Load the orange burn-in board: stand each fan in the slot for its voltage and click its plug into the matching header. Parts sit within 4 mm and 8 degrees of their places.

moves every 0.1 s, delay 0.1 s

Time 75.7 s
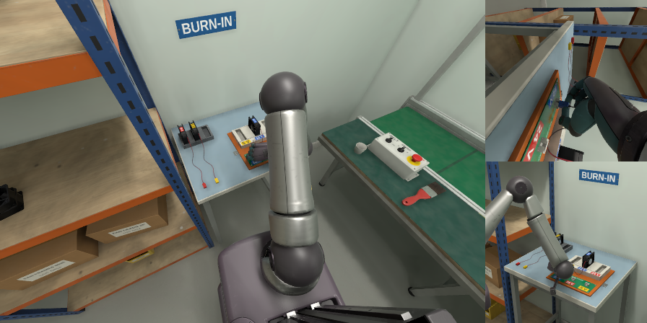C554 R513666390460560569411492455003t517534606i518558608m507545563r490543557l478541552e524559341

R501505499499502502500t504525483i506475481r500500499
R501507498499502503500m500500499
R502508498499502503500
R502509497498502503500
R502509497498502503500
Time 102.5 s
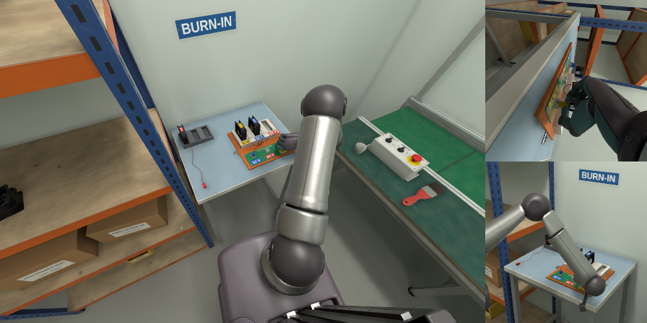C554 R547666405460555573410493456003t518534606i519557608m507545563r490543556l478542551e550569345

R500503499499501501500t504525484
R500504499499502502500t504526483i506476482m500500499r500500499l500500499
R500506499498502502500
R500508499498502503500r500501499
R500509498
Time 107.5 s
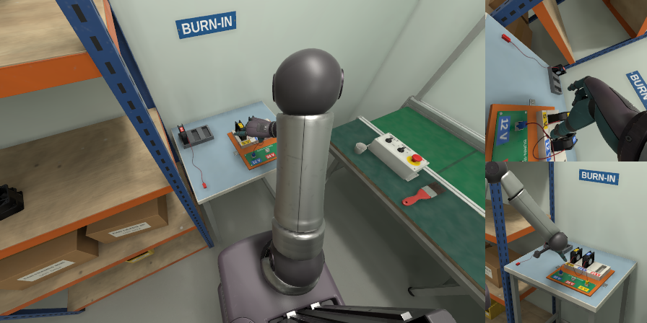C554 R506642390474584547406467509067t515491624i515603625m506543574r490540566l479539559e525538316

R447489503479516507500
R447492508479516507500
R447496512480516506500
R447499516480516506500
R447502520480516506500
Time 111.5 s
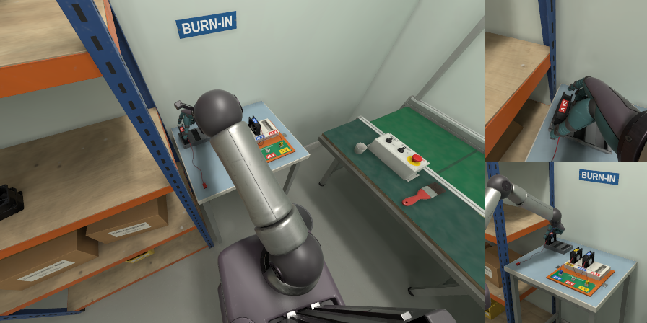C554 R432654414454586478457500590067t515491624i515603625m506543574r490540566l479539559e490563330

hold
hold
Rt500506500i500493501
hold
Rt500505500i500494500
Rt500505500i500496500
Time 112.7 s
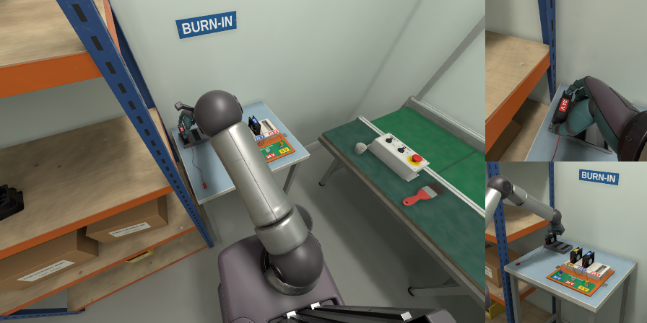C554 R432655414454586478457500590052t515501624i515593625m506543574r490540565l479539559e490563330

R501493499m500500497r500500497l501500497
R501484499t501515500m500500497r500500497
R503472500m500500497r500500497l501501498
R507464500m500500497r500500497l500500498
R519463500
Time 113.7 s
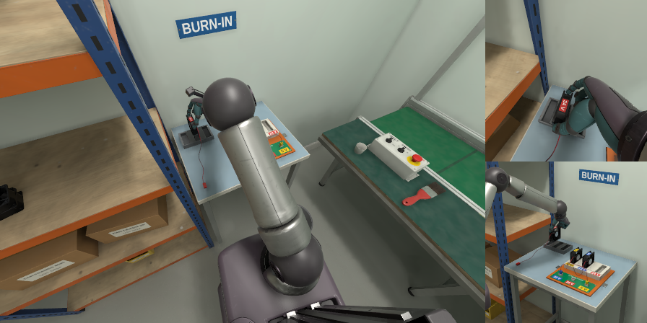C554 R451639415454586478457500590051t515502624i515592626m506544564r491541557l479540552e498553326

R572484502
R572484502
R572484503r500502499l500501499
R572486504
R571489508
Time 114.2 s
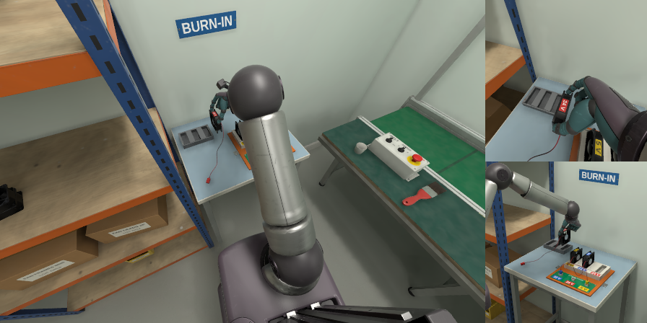C554 R478633416454586478457500590051t515502624i515592626m506545563r490543556l478542551e510548326

R571492513
R570495518
R569497520
R569498522
R569499523
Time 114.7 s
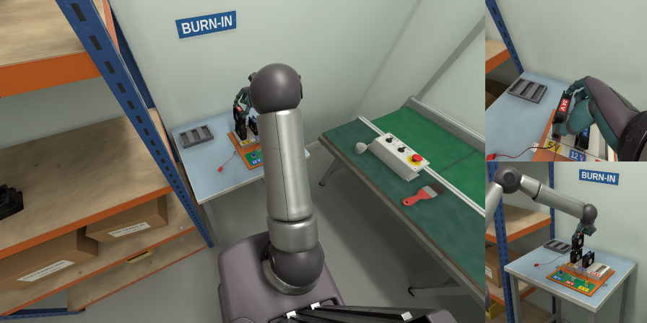C554 R504631423454586478457500590051t515502624i515592626m506545563r490543556l478542550e520552333

R567502523
R564507522
R556517520e535531526
R545530516
R533537512
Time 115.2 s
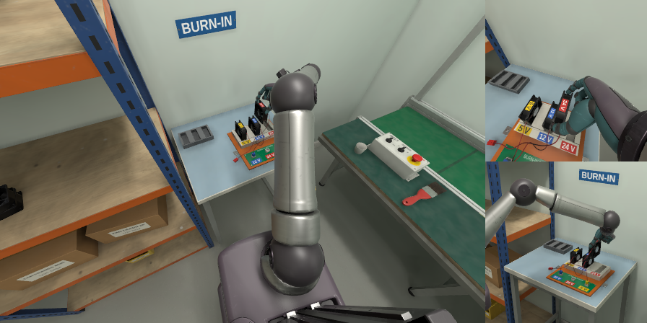C554 R527635432454586478457500590051t515502624i515592626m506545563r490543556l478542550e532563343

R523537509
R516529506
hold
R504508501
Rt502515500
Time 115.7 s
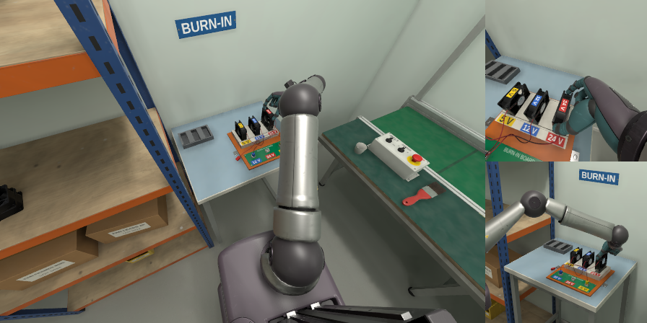C554 R534646434454586478457500590051t515502624i515592626m506545563r490543556l478542550e536570348

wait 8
R499499499
hold
hold
R499503499
R500507499501499499500t499515500
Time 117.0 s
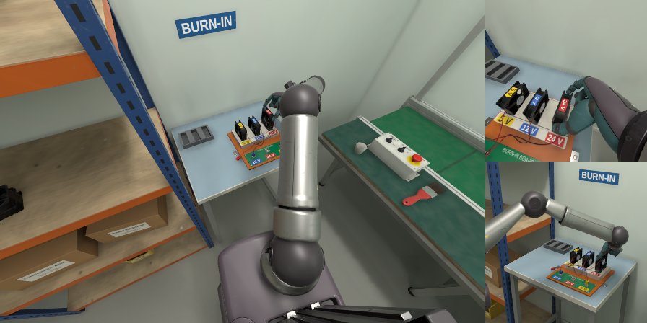C554 R534646434454586478457500590051t516502624i515592626m506545563r490543556l478542550e536571348

R500512499
R500515499
R500515499
R500513499
R500509499t501515500
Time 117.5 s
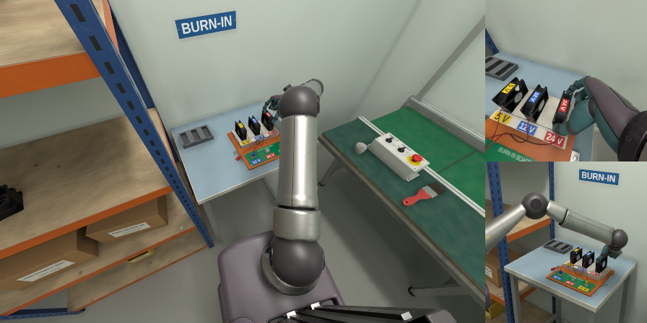C554 R534651434455587478456500590051t515502624i515592626m506545563r490543556l478542550e537573349

hold
hold
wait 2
R500500499t501508501i500493501
Rt499500500i499500500
R500499499t500498500i500502500
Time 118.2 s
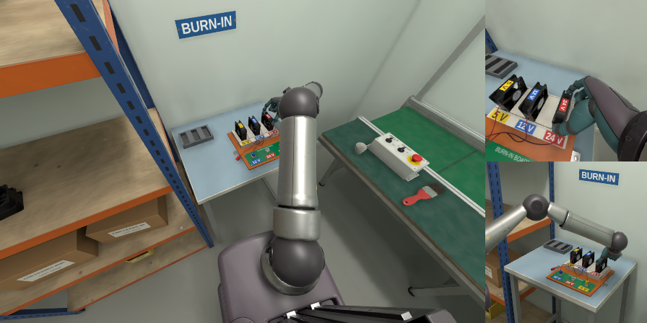C554 R534653435455587478456500590053t515501624i515593626m506545563r490543556l478542550e537574350

Rt500496500i500504500
Rt500489499i501510499m500499503r500499502l500499501
R500497499t500491499i500508499m500500506r500497503l501498505
R500490499t500495500m500500506r500498506l500499504
R500481499m500500506r500499504l501498504
R500475499m500500505l501499504
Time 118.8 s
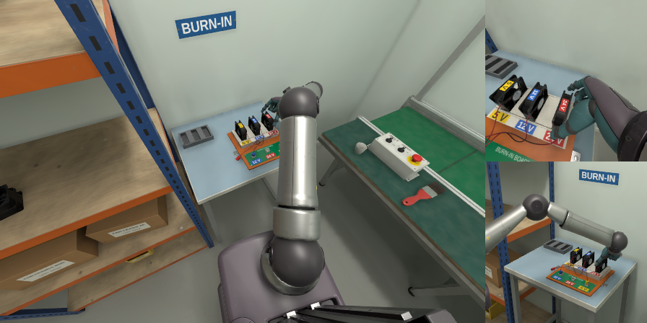C554 R534652434455587478456500590068t515490624i515603625m506544569r490540560l478540555e536573349

R500475499m500500504r500500502l501499504
R500482499t500501500r500500502
R500489499r500500502
Rr500500502l500500501
Rm500500501r500500502
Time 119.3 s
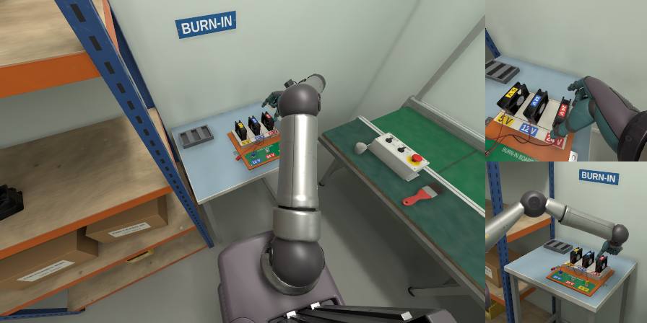C554 R534644435455587478456500590067t515492624i515603625m506544574r490540564l479539559e536570348

Rr500500502
hold
R499499497t500507501i500493501
R492500490502500498500t500512499i500486498
R485500480503500495500t500513496i500487496
R477501470504500493500t500510492i500489489
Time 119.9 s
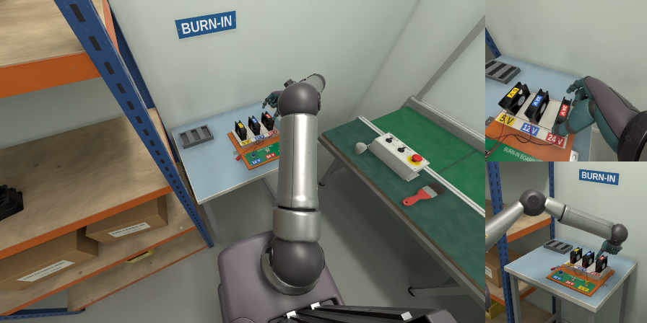C554 R533644433456587479456500590051t515501624i515591625m506544574r490540566l479539560e535569347

R473501464505500492500t501512484i501488484
R471501461505500491500t501511486i501489487
R470501460505499491500t500512491i501490494e475463467
R470501460505499491500t500510497i501491499e478465466
R470502460505499491500t500505499i500495500
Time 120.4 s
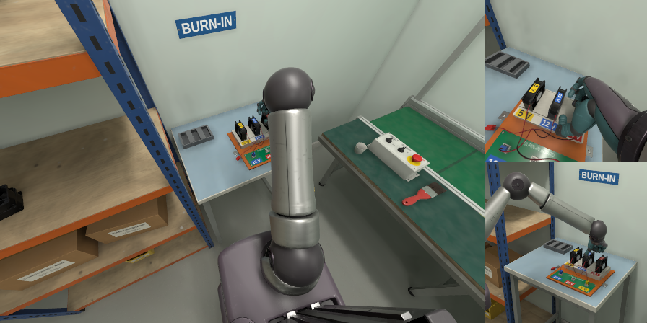C554 R522645419467593485456498590021t516521607i517571608m506544574r490540566l479539560e524553335

R470502460505499491500i500497500
R470502461505499491500
R471504461505499491500t500501500
R471507461505499491500t500499500i500499500
R472512462505500491500t501502499i501496498m500500499r500500499l500500499
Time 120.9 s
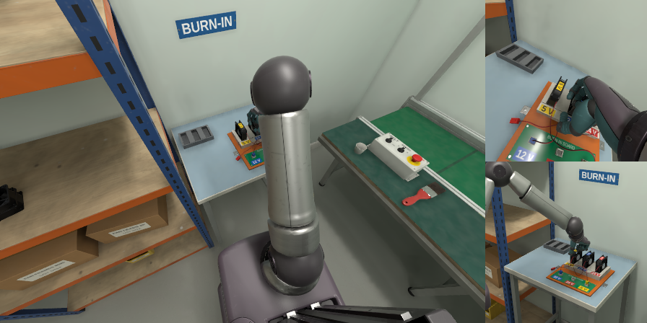C554 R511647405478597492455497589018t516523607i517568608m506544574r490540566l479539560e517542321

R473517464505500492500i500498499r499500500l500501500
R476523467505500492500t501505499i501496499m500500498r500500499l500501499
R479529470504499493500t500502501i500502501m500500501r500500501l500500501
R482534474503499494500
R485537478502500495500
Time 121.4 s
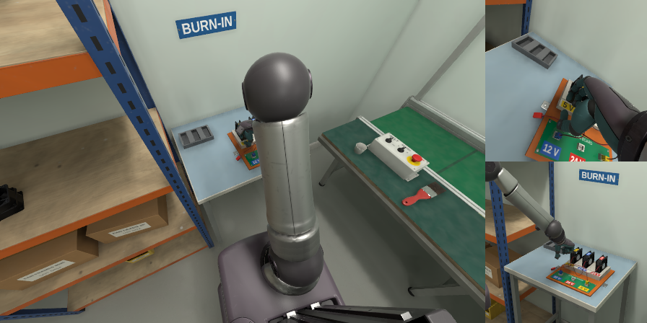C554 R501656393488599498454496589013t517527606i518567608m506544574r490540566l478539560e514539315

R489537483502500496500
R492534486502500497500
R496524491
R498513495
hold
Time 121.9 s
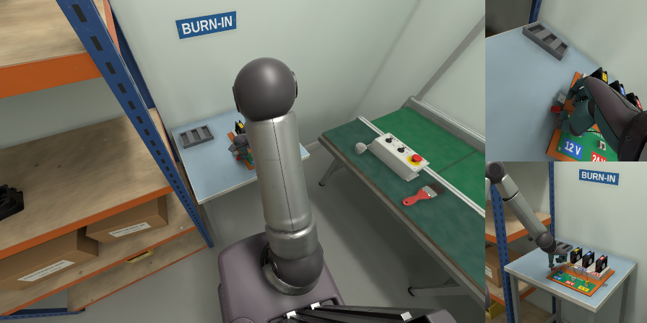C554 R498668388492600500454496589014t517527607i518568608m506544575r490540566l478539560e510543320

hold
hold
hold
R500501499499497499500
R501503499498493499500
R501505498497488498500
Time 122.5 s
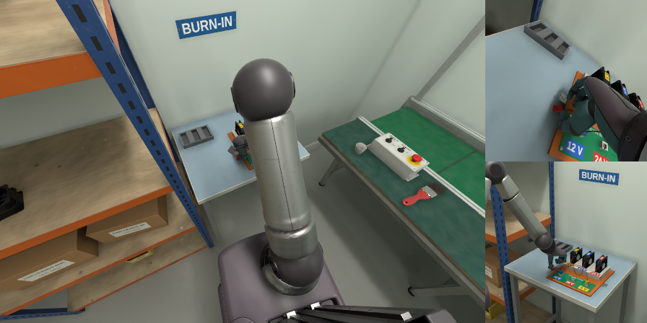C554 R498669388493600499452497588014t517527607i518568608m506544575r490540566l478539560e510543320

R501506497496485498500
R501507497497486498500
R501508497497488498500
R502510498498492499500
R502510499
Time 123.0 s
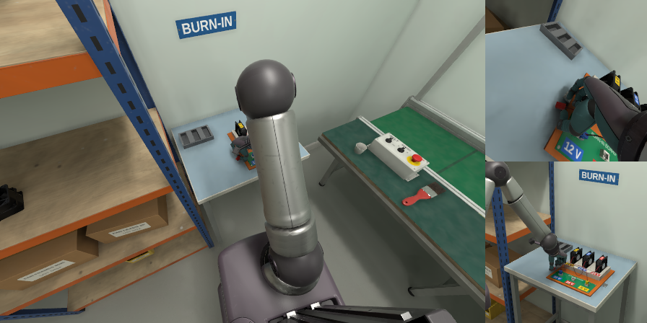C554 R498672387496600494438502578014t517527607i518568608m506544575r490540566l478539560e511546324

R502508499
hold
hold
R500500499
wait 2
Rt500505500i500495500
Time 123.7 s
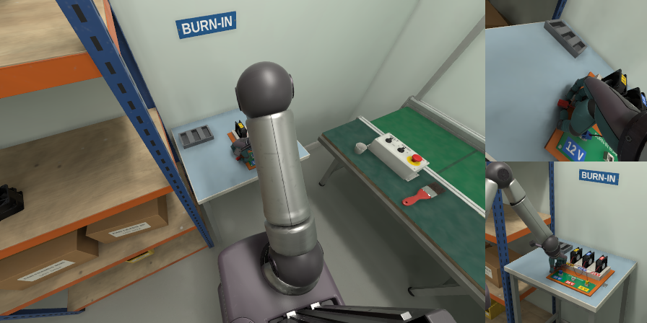C554 R498674387496600493437503577014t517527607i518568608m506544575r490540566l478539560e511547326

hold
Ri500495500
Ri500495500
Ri500495500
Rt500501500i500495500
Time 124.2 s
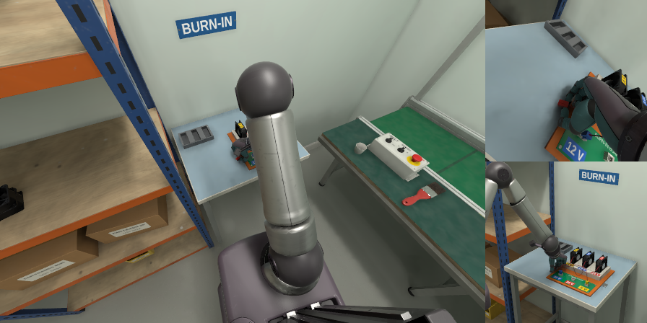C554 R498674387496600493437503577005t517532607i518560608m506544575r490540566l478539560e511547326

Rt500503500i500495500
Rt500504500i501494500
Rt501501498i501498498m500500499r500500499l501500499
Rt501503497i501496497m500500497r500500497l501500497
R501495499t501504497
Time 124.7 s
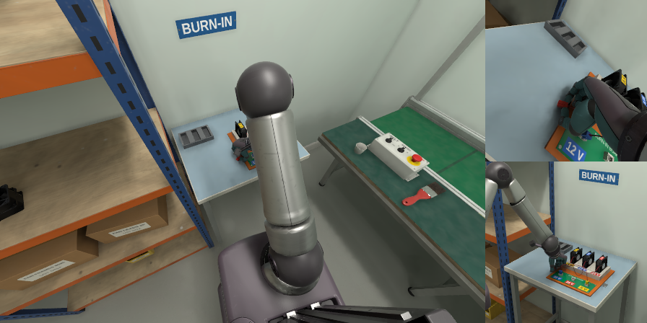C554 R498674387496600493437503577003t518533606i519557608m506544573r490540565l479539559e511547326

R501488499t500505498i500495498m500500497r500500497l501500497
R501481500m500500497r500500497l501501497
R500478499i501495497m500500497r500500497
R500480500m500500497r500500497l500500498
R501487499m500500497r500500497l500500498
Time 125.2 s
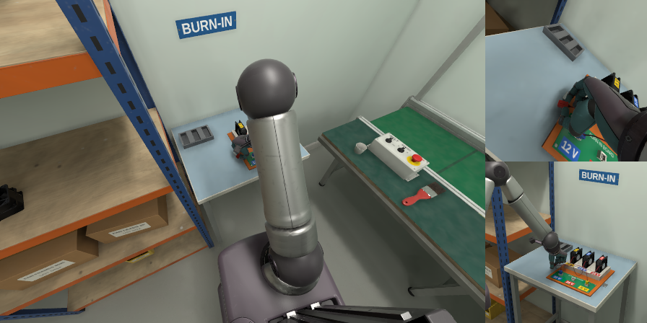C554 R498668387496600494437502577002t518534606i518557608m506544568r490540560l479540555e512544322

hold
R501497499m500500497r500501498l500501498
hold
Rm500500497r500501498
hold
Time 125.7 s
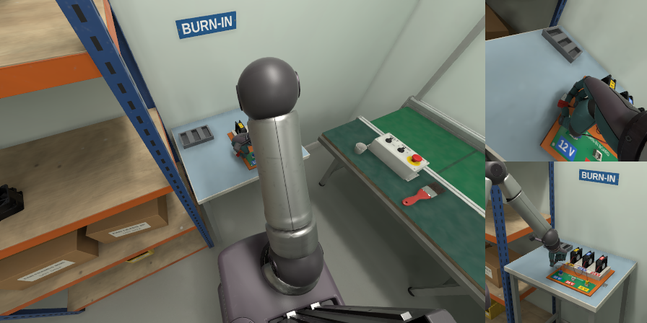C554 R498666387496600493437503577002t518534606i518557608m506544564r490541557l479541552e512543320

R502498499502498499500t501505498i502493496m500501499r499501499l500501499
R506496498505495499500t501506498i502492496
R511494497509491499500r499502499
R516492495513487498500t500506497
R519490495516484498500
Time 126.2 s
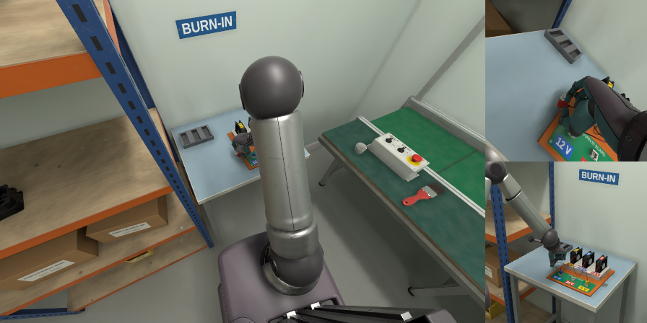C554 R501665387498600501431498572002t518534606i520557608m506545563r490543556l478542551e514542320

R520489494517483497500
R521489494518482498500
R522489494518482498500
R522489494518482498500
R522490494518482497500
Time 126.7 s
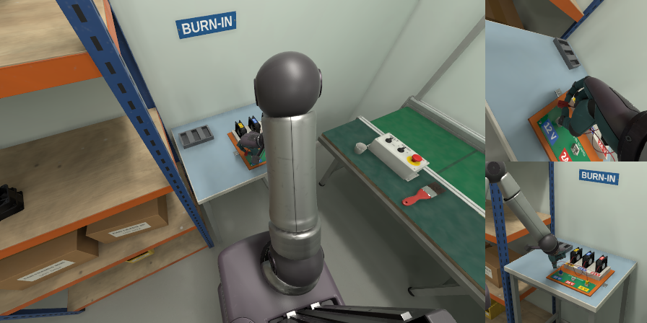C554 R508661385498598521417487555002t517534606i520557608m506545563r490543556l478542551e519540318

R522490495518482497500
R521491495518482497500
R521492497518482498500
R520494498518482498500
R520496500518481498500
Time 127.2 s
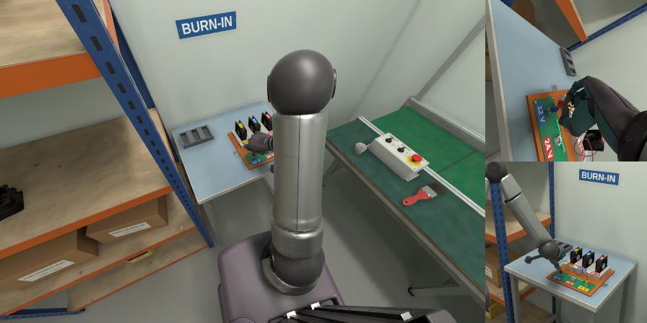C554 R516657385493589545406480526002t517534606i520557608m506545563r490543556l478542551e525540319

R519498502518481497500
R519500504518482497500
R518501505518482498500
R517502507518482498500
R517503508518482498500t501506498m500500499
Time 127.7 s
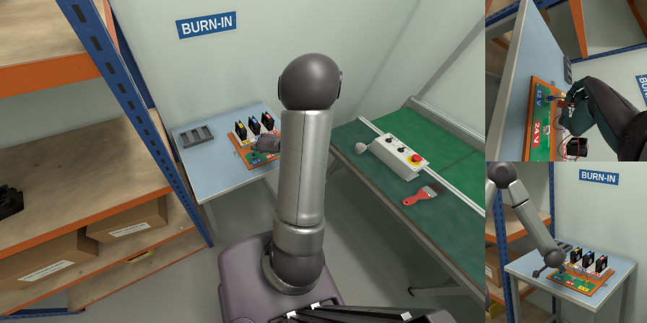C554 R523657387483577562402480497002t517534606i520557608m506545563r490543556l478542551e531544326

R516505510519482498500
R516506510519482497500
R515507511518482497500
R515507512518482497500
R514509513517483498500
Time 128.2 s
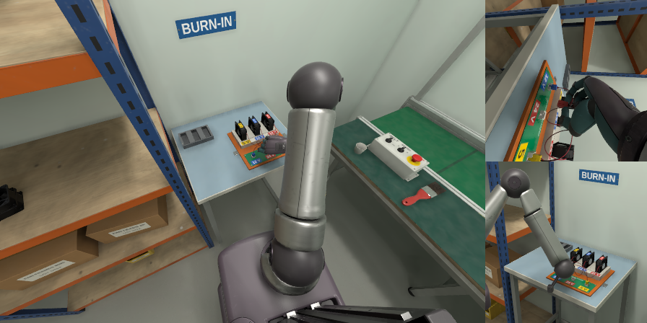C554 R528658391471562572405487473002t518534606i520557608m506545562r490543556l478542551e536551333

R511511514515485498500
R506514514511488499500
R501515513507493499500
R498513510
R498508506
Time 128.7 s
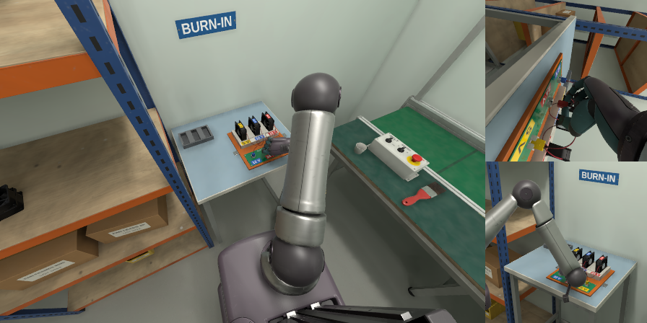C554 R530663397459551575411494455002t518534606i520557608m506545562r490543556l478542551e541560340

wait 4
R500500499
hold
hold
Rt502506498i500492495
hold
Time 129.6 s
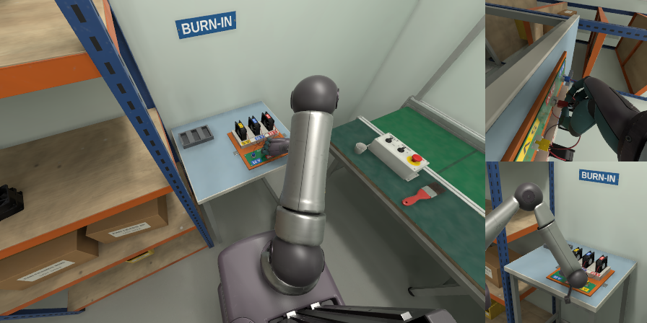C554 R530664398459551576411495455002t518534606i519557608m506545562r490543556l478542551e541562342

hold
hold
hold
R500500499499501502500
R500501499498501504500
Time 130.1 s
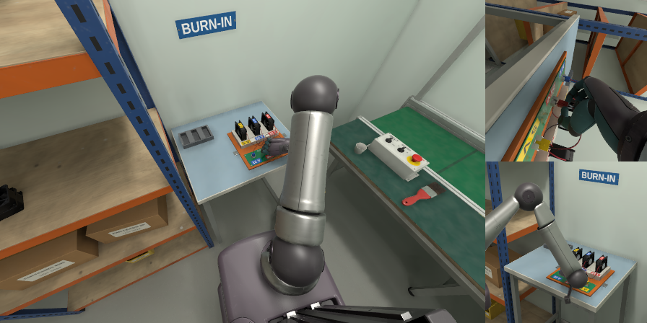C554 R530664398459551576411495455002t519534607i518557608m506545562r490543556l478542551e541562342

R500502499
R500504499
R500504499
R500504499
R500503499500500501500
